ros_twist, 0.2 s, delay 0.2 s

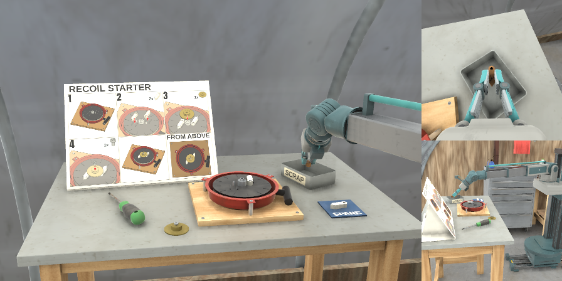R 991 244 924, 69 -13 -71, -18 -98 0, 12. Camera -147 705 1341, 95 -14 -29, -15 -99 1

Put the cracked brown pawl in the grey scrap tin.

twist: {linear: {x: -0.001, y: 0.000, z: -0.019}, angular: {x: 0.00, y: 0.00, z: 0.00}}
gripper: {position: 0.027}
